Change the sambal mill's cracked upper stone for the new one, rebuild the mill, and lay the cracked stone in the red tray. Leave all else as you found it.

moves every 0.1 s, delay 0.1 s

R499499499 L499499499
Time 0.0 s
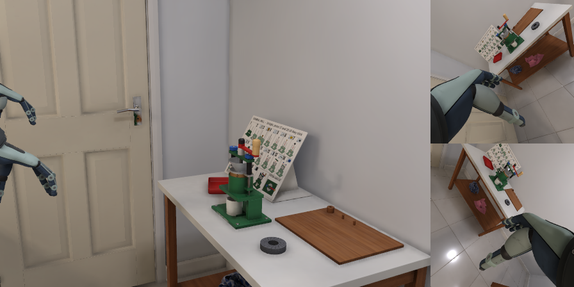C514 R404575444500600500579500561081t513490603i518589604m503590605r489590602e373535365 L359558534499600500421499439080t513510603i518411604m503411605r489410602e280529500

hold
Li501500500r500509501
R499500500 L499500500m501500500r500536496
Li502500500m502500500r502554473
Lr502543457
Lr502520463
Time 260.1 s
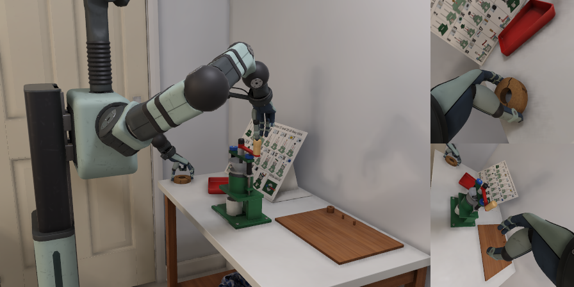C514 R531565539500600500542500591042t513512604i520566605m505567605r492534555e494524456 L462648689500600500406500466074t512503605i520417605m505417605r492466555e385555670

L500499500500500500500t502478500i499510501m500510500r500500497
L500499500
Lt501480500i499510502r500500498
Lr500500498
Lr500500498
L500497499
L499489499t500480500r500500498
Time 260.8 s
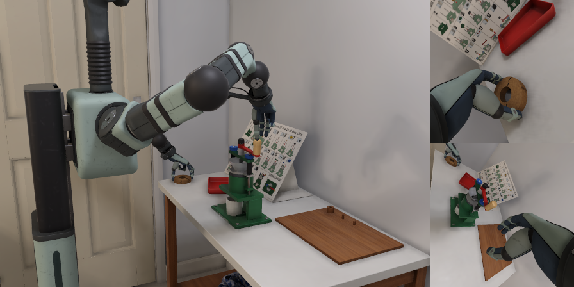C514 R531565539500600500542500591042t513512604i520566605m505567605r492534555e494524456 L462649689500600500406500466071t513501605i520417605m505417605r492466551e385555670

L500477499
L503464497
L506457495500502500500m500511500r500499498
L511467493500508500500
L515482491500515500500
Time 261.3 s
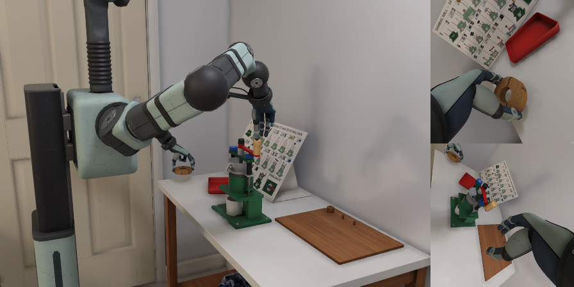C514 R531565539500600500542500591042t513512604i520566605m505567605r492534555e494524456 L463636689500600500406500467071t512501605i520417605m505417605r492466548e378556668

L520493490500518500500
L522497489500519500500r500499499
L523498488500519500500
L523498487501519500500
L523498487501519500500
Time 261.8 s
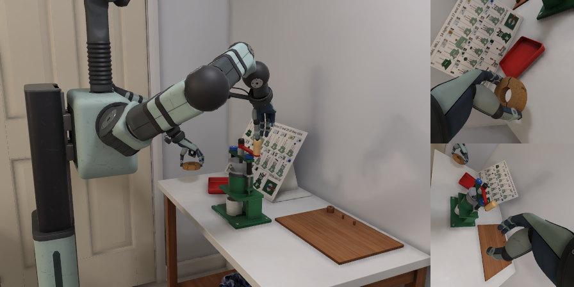C514 R531565539500600500542500591042t513512604i520566605m505567605r492534555e494524456 L474631684500600500400500497071t512501605i520417605m505417605r492464547e389550671

L523498487500518500500
L524498487500518500500
L524498487500519500500
L523498488500519500500
L523498488500518500500
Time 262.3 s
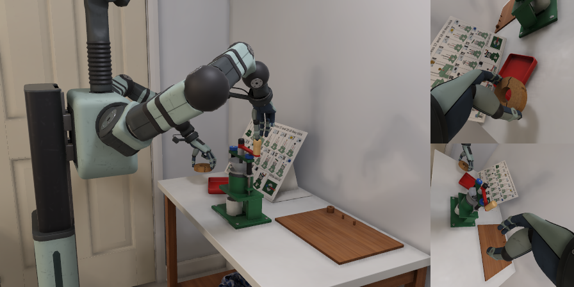C514 R531565539500600500542500591042t513512604i520566605m505567605r492534555e494524456 L486631677499600500405499531071t512501605i520417605m505417605r492464546e407545671

L524498487500518500500
L524498487500519499500
L523498487500519499500
L521500488500518500500
L519504490500517500500
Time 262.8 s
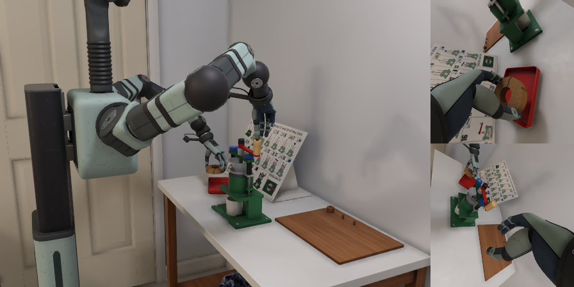C514 R531565539500600500542500591042t513512604i520566605m505567605r492534555e494524456 L499631671500600500421500562071t512501605i520417605m505417605r492464546e425545667

L516508491501515500500
L510514493501509500500
L505518496500503500500
L502512498
L500503499
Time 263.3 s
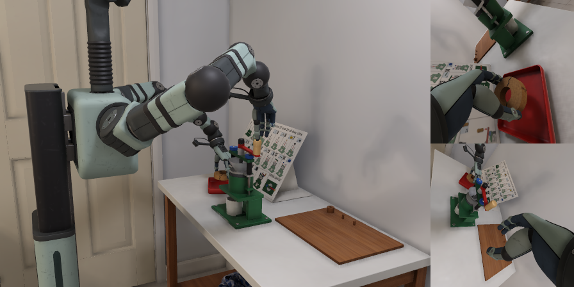C514 R532565539500600500542500591042t513512604i520566605m505567605r492534555e494524456 L507638667499600500436499577071t512501605i520417605m505417605r492464546e438552661

hold
hold
hold
hold
hold
L496506500
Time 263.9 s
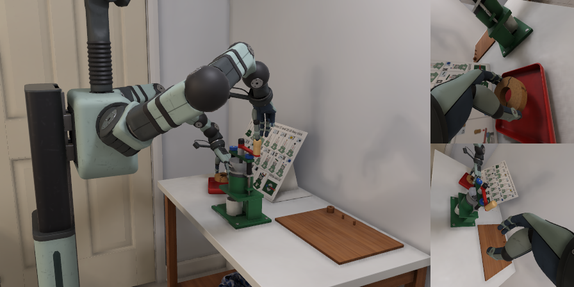C514 R531565539500600500542500591042t513512604i520566605m505567605r492534555e494524456 L507639667499600500436500577071t512501605i520417605m505417605r492464546e438553661

L494514500499500499500
L495518500
L498516499
L499511499
L499508499t500485500i500508501m500508500
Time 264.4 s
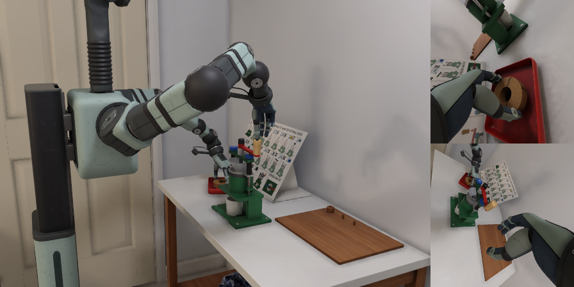C514 R531565539500600500542500591042t513512604i520566605m505567605r492534555e494524456 L506647667500600499436501577071t512501605i520417605m505417605r492464546e438558661

L499503499500501500500t500495500i500503500m500503500
Lt500500501i500499500m500499500
Lt500500501
Li500499500m500499500
Lt500499500i500499500m500499500
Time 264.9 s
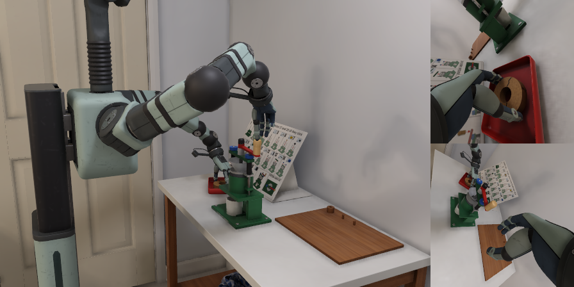C514 R531565539500600500542500591042t513512604i520566605m505567605r492534555e494524456 L506648667500600499436501577075t512503605i520415605m505415605r492464546e439560660

Lt500502500i500497500m500497500
Lt500508498i500496499m500495500r500501503
Lt501508498r500501504
Lt501505498r500500505
Lt500501500r500501505
Lr500501504
Lr500501503
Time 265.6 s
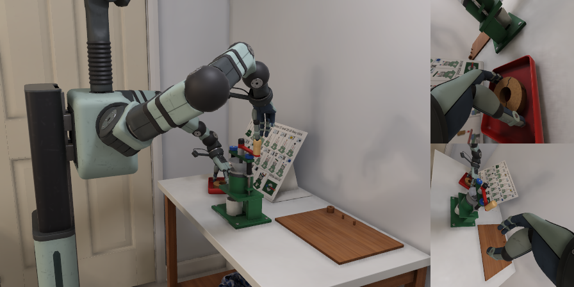C514 R531565539500600500542500591042t513512604i520566605m505567605r492534555e494524456 L506648667500600499436501577080t513511603i520411604m505410605r492465552e439560660

hold
Lr500500501
L499493499r500500501
L499483499
L498470500
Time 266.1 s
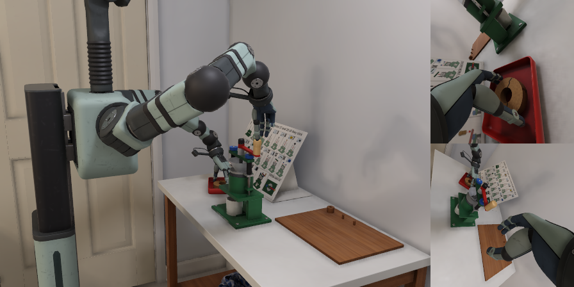C514 R531565539500600500542500591042t513512604i520566605m505567605r492534555e494524456 L506646667500600499436501577080t512510603i520411604m505410605r492466555e439559660

L497460499
L491455499500499500500e482469508
L484455498
L477458498500500500500
L474462498
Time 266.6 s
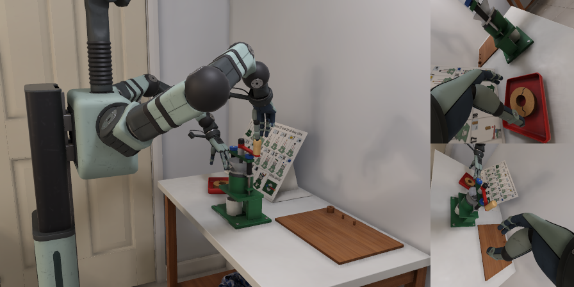C514 R531565539500600500542500591042t513512604i520566605m505567605r492534555e494524456 L501625667500600499436501577080t512510603i520411604m505410605r492466555e431544664

L476469498
L482477498
L489486499
hold
hold
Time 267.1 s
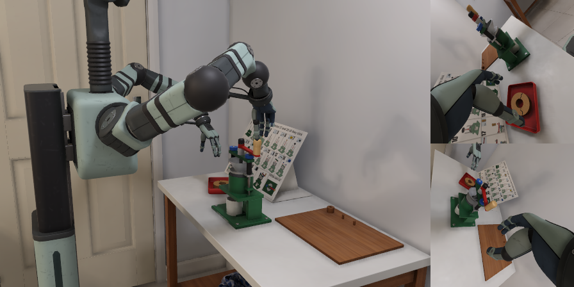C514 R531565539500600500542500591042t513512604i520566605m505567605r492534555e494524456 L492613666500600499436501577080t512510603i520411604m505410605r492466555e418533666

hold
hold
hold
hold
L499499499
